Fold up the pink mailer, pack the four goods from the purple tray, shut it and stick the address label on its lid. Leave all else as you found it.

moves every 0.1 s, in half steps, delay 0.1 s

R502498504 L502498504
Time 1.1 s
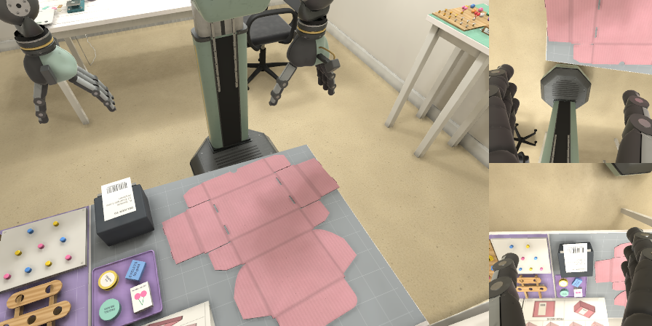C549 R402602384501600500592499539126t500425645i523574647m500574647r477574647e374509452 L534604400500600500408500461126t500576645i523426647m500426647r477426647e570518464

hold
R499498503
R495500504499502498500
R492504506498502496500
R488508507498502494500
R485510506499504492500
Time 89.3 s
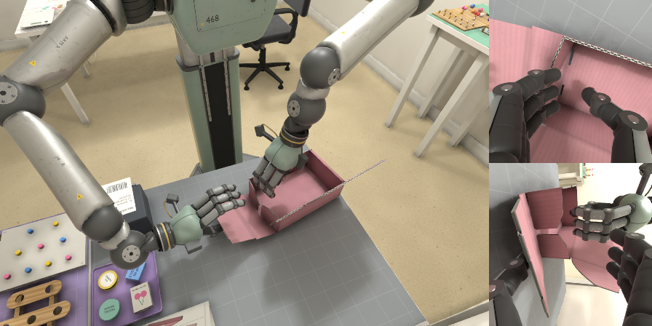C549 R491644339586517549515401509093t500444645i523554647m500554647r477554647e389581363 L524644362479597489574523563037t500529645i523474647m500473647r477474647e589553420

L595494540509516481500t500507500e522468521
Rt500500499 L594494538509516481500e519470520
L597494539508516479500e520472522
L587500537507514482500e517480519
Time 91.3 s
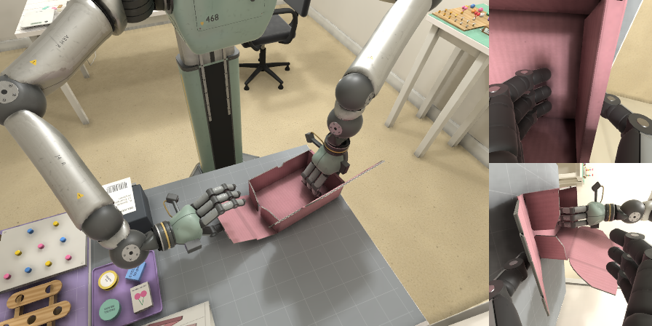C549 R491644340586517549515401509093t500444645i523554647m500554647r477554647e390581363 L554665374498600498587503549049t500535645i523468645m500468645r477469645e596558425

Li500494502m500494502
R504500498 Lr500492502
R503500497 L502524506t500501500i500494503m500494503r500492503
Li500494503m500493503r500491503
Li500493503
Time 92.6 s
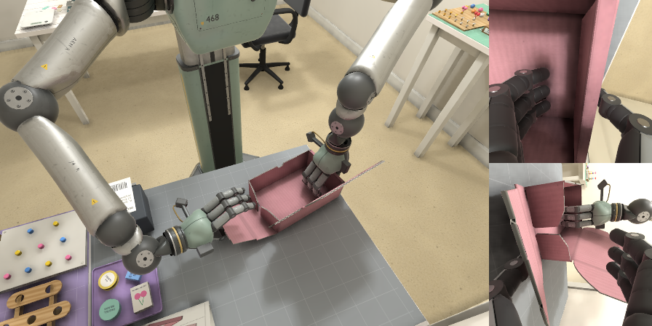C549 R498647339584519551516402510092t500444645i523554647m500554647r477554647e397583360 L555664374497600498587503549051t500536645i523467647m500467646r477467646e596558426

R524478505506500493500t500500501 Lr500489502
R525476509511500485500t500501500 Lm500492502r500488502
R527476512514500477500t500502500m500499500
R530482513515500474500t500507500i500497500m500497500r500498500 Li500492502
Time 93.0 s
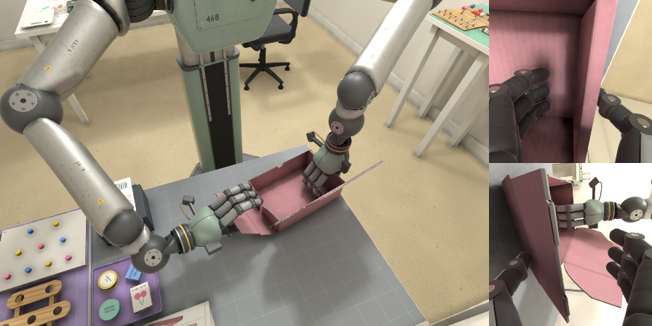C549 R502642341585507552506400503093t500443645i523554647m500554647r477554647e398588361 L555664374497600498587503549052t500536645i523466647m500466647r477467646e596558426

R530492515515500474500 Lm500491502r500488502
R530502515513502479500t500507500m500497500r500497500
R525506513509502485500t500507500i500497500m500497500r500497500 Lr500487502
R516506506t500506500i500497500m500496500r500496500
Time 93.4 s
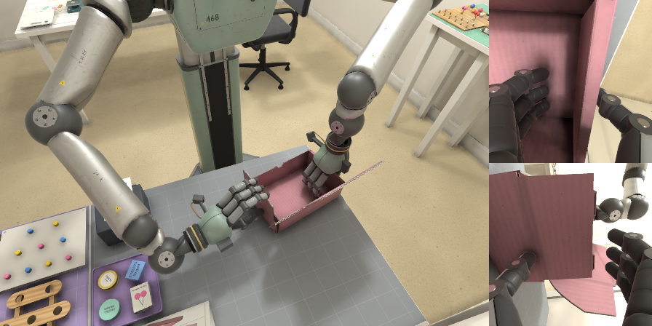C549 R508641343585490552492401495084t500449645i523551647m500551646r477551647e402598364 L555664374497600498587503549052t500536645i523466647m500466647r477467647e596558426

R510506502t500507500i500496500m500496500r500496500
R510506502t500508500i500495500m500495500r500495500
R510506502500500500500t500507500i500495500m500495500r500496500 Li500492501r500487502
R509504505t500509500i500494500m500494500r500495500
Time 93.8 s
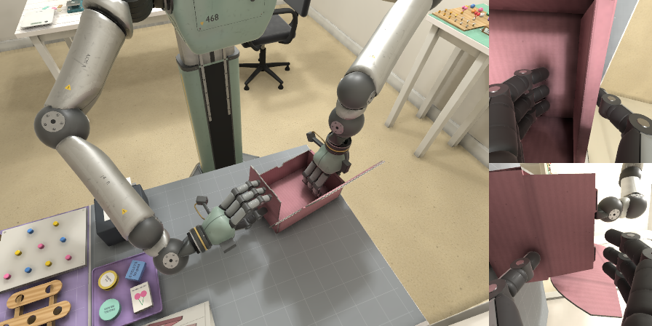C549 R508643343585490552492401494073t500455645i523546647m500546646r477547647e403599364 L555664374497600498587503549052t500536645i523466647m500466647r477467647e596558426

R509504505t500506500r500496500
R508504503499500498500t500511500i500492500m500492500r500492500
R508504503r500493500 Lr500486502
R510504502500498500500t500511499i500492499m500492499r500492499
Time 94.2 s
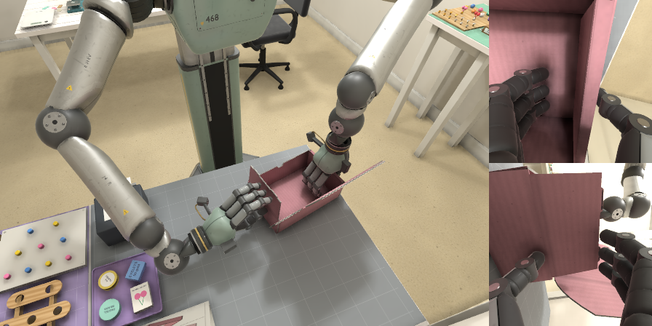C549 R508644343585491552492400495060t500461645i523539647m500539646r477540647e404599364 L555664374497600498587503549052t500536645i523466647m500466647r477467647e596558426

R510504504497498503500t500509499i500494499m500494499r500493499
R511502506494500507500t500497500i500499500m500501500r500499500
R512500508491500515500t500497501i500500501m500501501r500500501
R514500507486500523500t500495502
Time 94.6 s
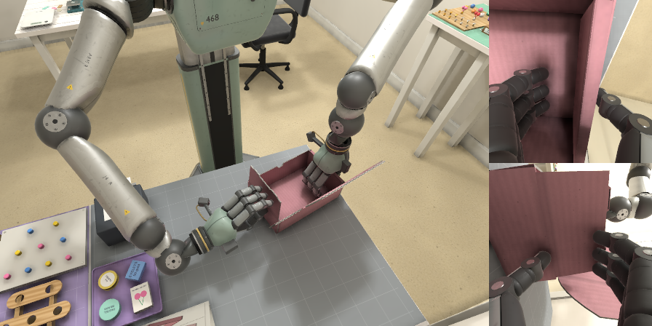C549 R509645343585496552497400498050t500467644i523535646m500535646r477535646e403595362 L555664374497600498587503549052t500536645i523466647m500466647r477466647e597558426

R515504509482500529500t500496502i500499500m500498500r500499500
R515506509481500532500t500495502i500498500m500498500r500498500
R515508509481498532500t500499501i500497500m500497500r500497500
R514508507481498532500t500504500m500499500 Lr500486501
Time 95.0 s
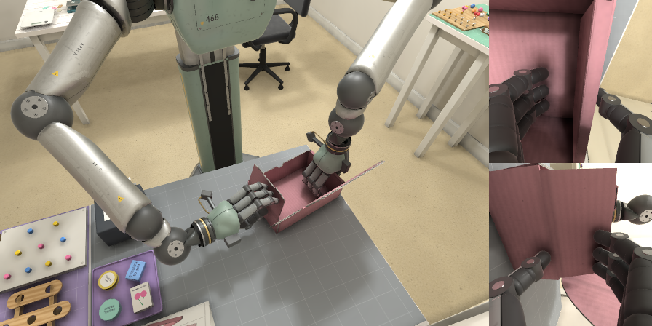C549 R511646345583521551518402511052t500465645i523536647m500535646r477535647e402583358 L555664374498600498587503549052t500536645i523466647m500466647r477466647e596558426

R512508508481500532500t500510498i500496499m500497499r500496499 Li500493501
R509510507479500533500t500514497i500494499m500494499r500493499
R509510507479498533500i500493499r500492499
R509508507479498533500t500510498i500493499m500494500r500493499e524448485
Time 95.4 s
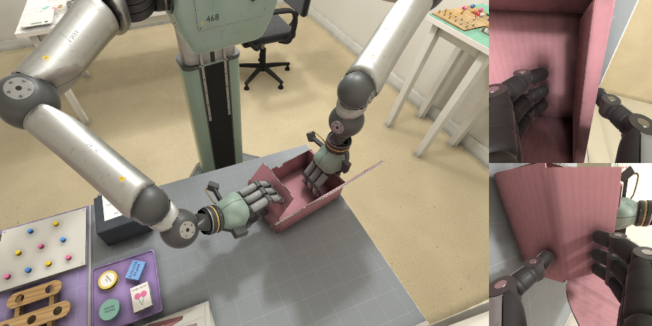C549 R513647346576546546540411524041t500472644i523532646m500531646r477532646e403573355 L555664374497600498587503549052t500536645i523466646m500466646r477463647e596558426

R509504507479500533500t500509498i500494499m500495499r500493499
R507504506480500535500t500504500i500497500m500497500r500496500 Lr500491502
R507506506480498535500t500501500i500499500m500499500r500499500 Lr500492502
R507506506479498533500t500500501i500500501 Li500494502
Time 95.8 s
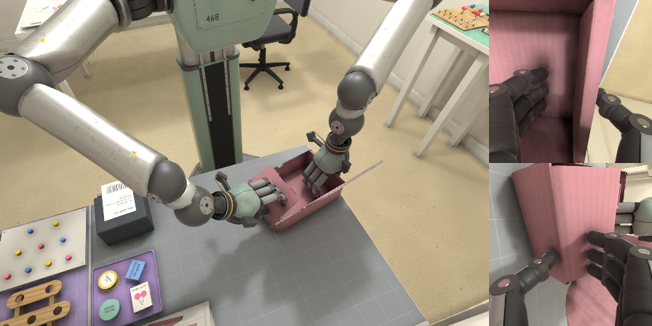C549 R514649346562569538559428536033t500476643i523527646m500527645r477528646e409563352 L555664374497600498587503549052t500536645i523466646m500466646r477462647e596558426

R507508506479500533500t500501501i500499501m500499501r500498501 Lr500493502
R506512504479500533500t500500501i500500501m500500501r500499501 Lr500494502
R506514504480500535500t500499501r500500501
R506516504480500535500t500498501i500501500m500501500 Lr500495501
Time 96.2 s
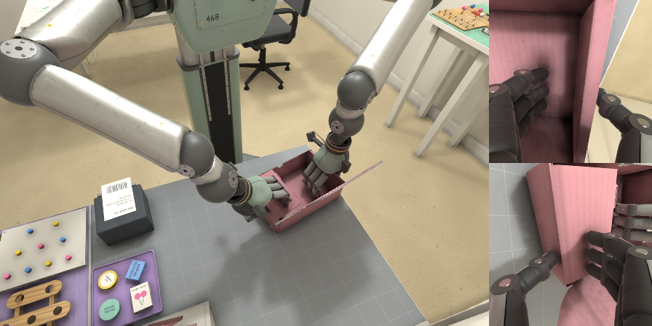C549 R515651347541588525575452546033t500476644i523527646m500527646r477527646e420556350 L555664374497600498587503549052t500536645i523466647m500466647r477463647e596558426

R506516504480500535500r500501500e581466496
R505518502479500533500 Lm500491501r500496501
R503518503479498533500t500499500i500501500m500501500r500501500 Lr500496502
R501520502480498535500 Lr500497502
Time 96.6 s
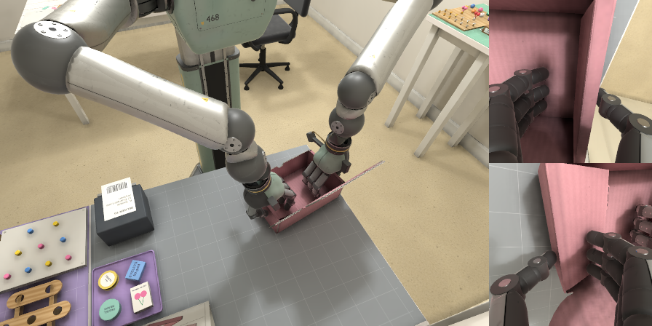C549 R517654348519597512583477551037t500474645i523528646m500528646r477528646e437550350 L555664374497600498587504549052t500536645i523466647m500466647r477463647e596558426

R500520500481500532500 Lr500498502
R499520498481500528500t500501500i500499500m500499500 Li500493501
R496518495486500519500t500504499r500498500 Lr500498502
R493514494t500506499i500498500m500498500r500497500 Lm500494501r500499501
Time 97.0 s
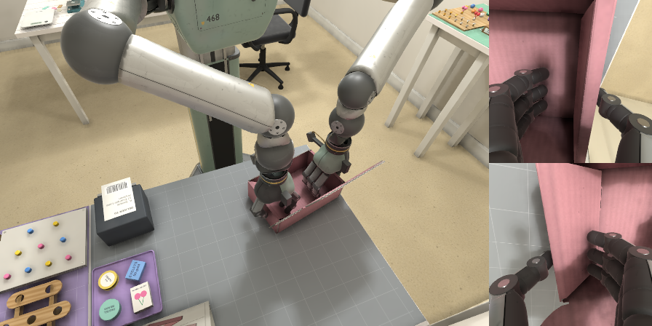C549 R517657348502600501585498553037t500473645i523528646m500528646r477528646e452549352 L555664374497600498587504549054t500536645i523466647m500464647r477463647e596558426

R491512493 Lm500495501
R488512492t500505499i500497500m500497500 L497526503506498493500r500500501
R488510492t500505499i500496500m500496500r500497500
Rt500505499m500496499r500496499 Lm500495502r500500502
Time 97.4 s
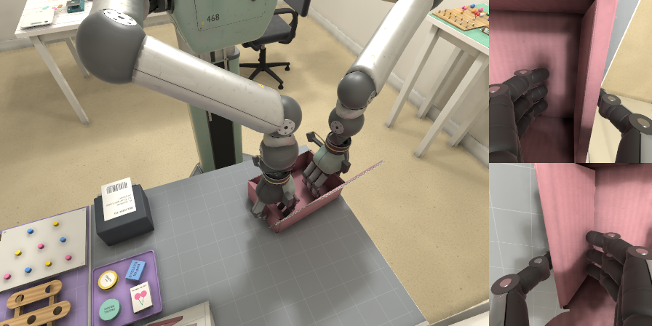C549 R516659348500600500585499553031t500477644i523526646m500526646r477526646e452550352 L555664374497600497587504549054t500536645i523467646m500464646r477464646e596558426

R491506493i500496499m500496499r500496499 Lm500496502r500501502
R491506493t500504499i500496499m500496499r500496499 Li500492502
R491504493t500504499i500495499m500496499r500495499
R493502494t500505499i500497500m500497500r500496500 Lr500501501
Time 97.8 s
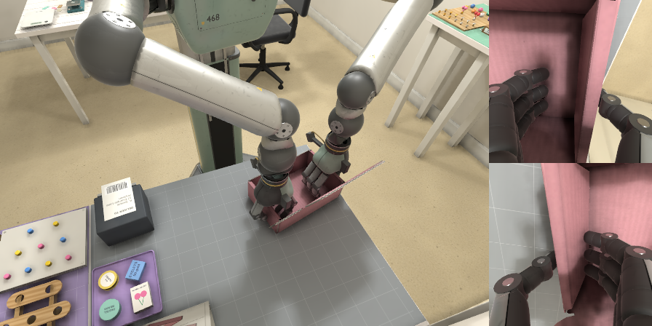C549 R515660347500600500585500553025t500481643i523524646m500523646r477523646e451551352 L555664374497600497587504549053t500536645i523466646m500465647r477465647e596558426

R494502496t500505499i500496500m500496500
Rt500505499m500495500r500495500 Li500492501m500496501
Rt500505499i500494499m500494499r500494499 Lr500502501
Rt500506498i500493498m500493498r500493498
hold
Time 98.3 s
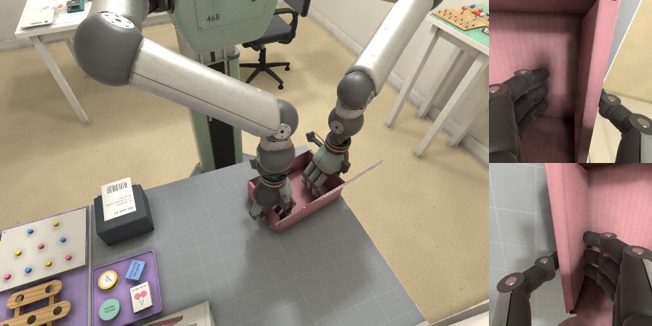C549 R515660347500600500585500553021t500484643i523523646m500523646r477522646e451551352 L555664374497600497587504549053t500536645i523466646m500465647r477465647e596558426

Rt500506498 Lm500497501
Rt500507498i500494499m500494499r500494499 Lr500502501
Rt500510496i500492498m500492498r500492498 L502506506t500504500i500487501m500492501r500498501e485496485
Rt500511496 L502470506t500507500i500482501m500488501r500494501e486470488
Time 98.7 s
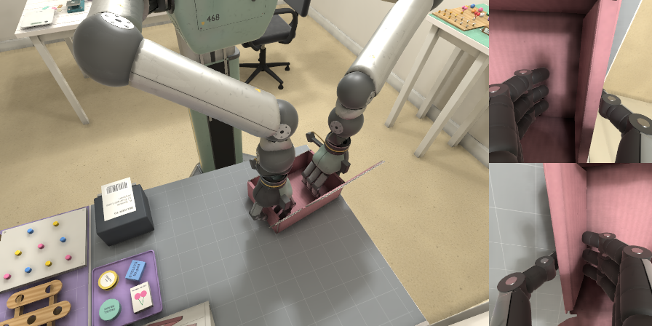C549 R515660347500600500585500553019t500485643i523522646m500522646r477521646e451551352 L555664374497600498587503549055t500536645i523463647m500464647r477464647e596557426

Rt500511496i500491498m500491498r500491498 L499434503t500510500i500480499m500484500r500490500
Rt500512495 L496410502t500512500i500492499m500490499r500488499
Rt500513495i500491498m500491498r500490498 L497408503t500513500i500496499m500493499r500488499
Rt500514494r500490497 L497412503500500500500t500511500m500496499r500491499
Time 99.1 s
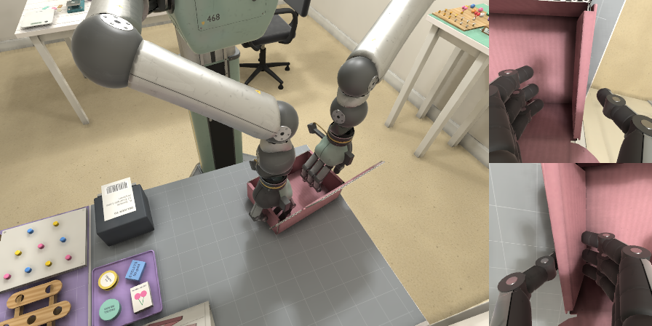C549 R514660346500600500585500553019t500484643i523521646m500521646r477520646e451550351 L555648374500600499587501550080t500547645i523447647m500450647r477453647e597547427

Rt500516493i500490497m500490497r500490497 L489430505493506505500
L476454506486512513500
Rt500517492i500490497m500489497r500489497 L468474507482516519500m500499500
L466480508479518522500
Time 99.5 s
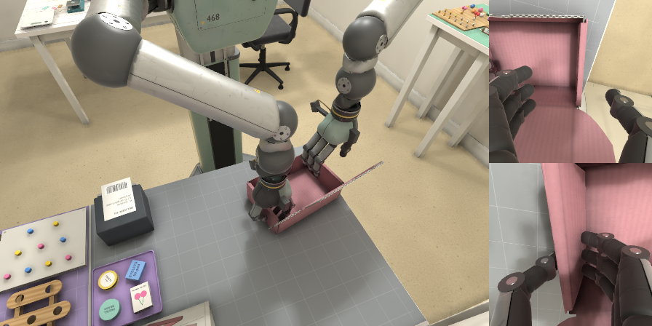C549 R514660346500600500585500553018t500484643i523520646m500520646r477520646e451550352 L551638375493600493589509544089t500554645i523447647m500447646r477448646e602542434

Rt500519491i500489496r500488496 L465480510476518521500e539510551
L466480512476518521500e538510553
Rt500521490i500488497m500488496r500488496 L466480512477518523500
L466480512475518524500
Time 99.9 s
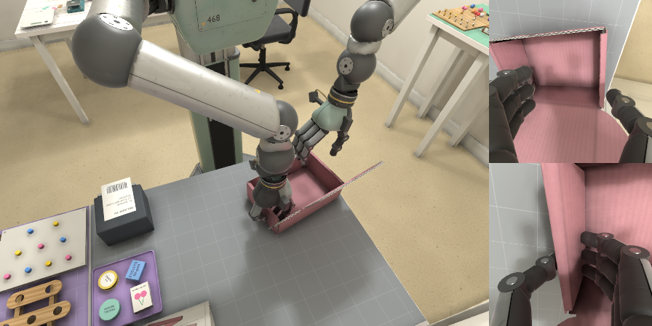C549 R514660346500600500585500553016t500485643i523519646m500519646r477519646e450550352 L543633377473593477591532526090t500554645i523447647m500447646r477447646e611545445

Rt500522490i500488497m500488496r500487496 L469482513476516521500
L474484515476518521500
Rt500521489i500489496m500488496r500488496 L474486515477518523500
L472488512474516522500
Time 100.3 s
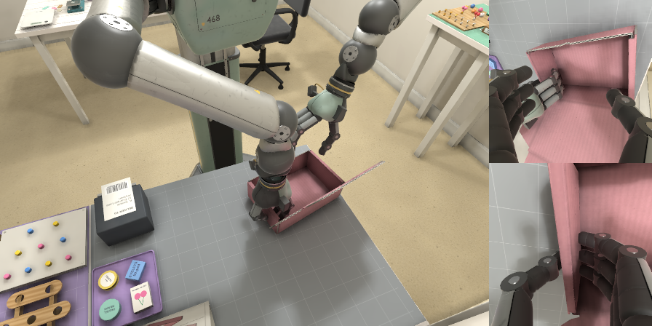C549 R514661346500600500585500553006t500491642i523515645m500515645r477514645e451551352 L537629379455583466587550507090t500554645i523447647m500447646r477447646e617552458

Rt500517491i500489497m500489497r500489497 L471492508473512523500
L467496503472508521500
L465500500470506521500
L462504497470504521500
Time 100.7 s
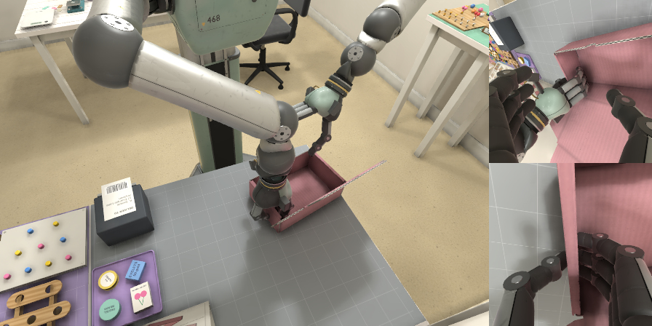C549 R515661346500600500585500553004t500492641i523514645m500513645r477513645e451551352 L530627380442568455579561491090t500554645i523447647m500447646r477447646e621561467

Rt500518490i500489496m500489496r500489496 L462506497469502520500e503546523
L460506498469502520500
L462506497467504520500
L462508497470504521500
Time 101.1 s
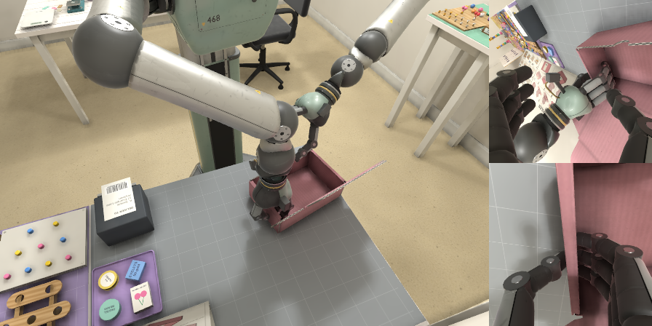C549 R514661346500600500585500553004t500492642i523513645m500513645r477513645e451551352 L522628378432548444569568475090t500554645i523447647m500447646r477447646e621572471

L462510497470502521500
L461510495469502520500
L453512487474502515500
L442512477483502512500
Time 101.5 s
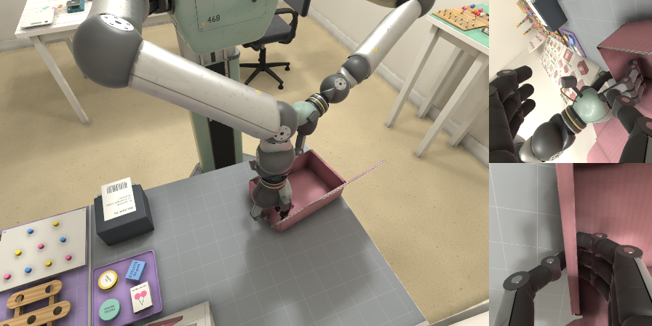C549 R514661346500600500585500553004t500491642i523513645m500513645r477513645e451551352 L513631376425522438557570456090t500554645i523447647m500447646r477447646e617585470

L433512465492500506500e465544439
L428514459e460536428
L440520467498500501500e464532441
L470526485
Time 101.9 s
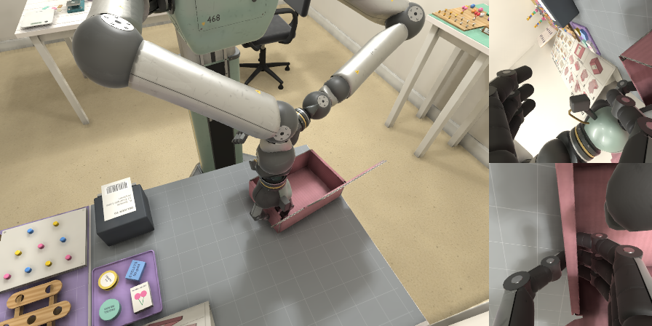C549 R514661346500600500585500553004t500492642i523513645m500513645r477513645e451551352 L500633369424517437554570453090t500554645i523447647m500447646r477447646e610593457

L495528498
L504526505
L504526505
L503524503
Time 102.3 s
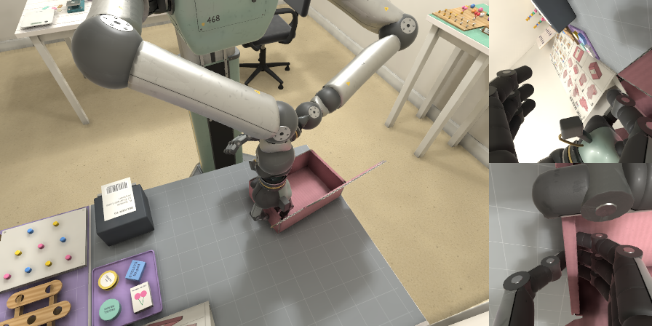C549 R514661346500600500585500553004t500491642i523513645m500513645r477513645e451551352 L499639368424517437554570453089t500554645i523447647m500447646r477447646e608597457

L504530505
L504536505t500505500
L502536506t500509499
Lt500514499
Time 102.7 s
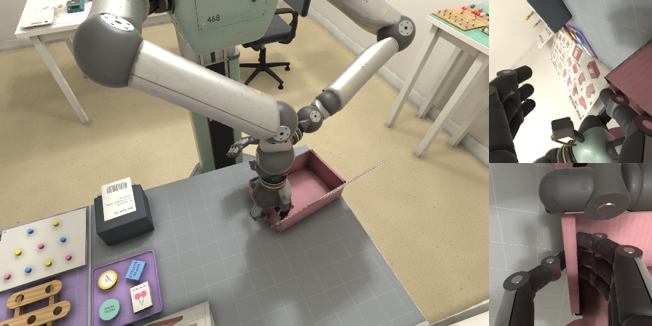C549 R514661346500600500585500553004t500492642i523513645m500513645r477513645e451551352 L500641367424515436555568451077t500542645i523447647m500447646r477447646e607598457

Lt500519499
Lt500522498
Lt500524498
Lt500526497
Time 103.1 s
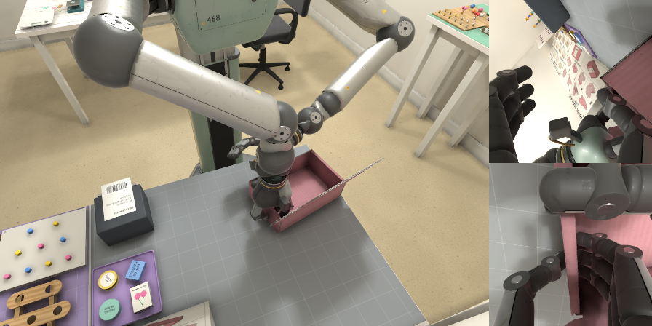C549 R514661346500600500585500553004t500492642i523514645m500513645r477513646e451551352 L500642367424515436555567451078t500542645i523447647m500447646r477447646e607598457

Lt500528496
Rt500518491r500488495 Lt500530496
L499530507t500531495
Lt500532494
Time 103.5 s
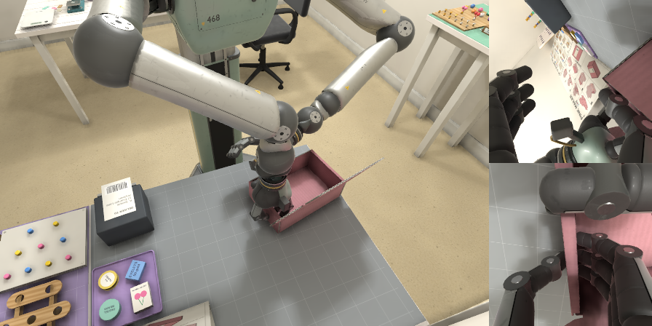C549 R514661346500600500585500553004t500492642i523514646m500514645r477513646e451551352 L500641368424515436555567450081t500546645i523447647m500447646r477447646e607598457

Lt500533493
L502518506t500534492
Rt500517491m500488495 L502494506t500535492
L508472508t500533492e515474504
